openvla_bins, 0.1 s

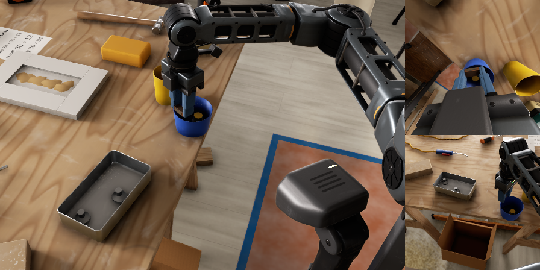R -49 -69 1104, -3 71 70, -68 -53 51, 32. Camera 1690, 4 -70 -71

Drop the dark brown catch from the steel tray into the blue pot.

132 124 132 128 131 130 60
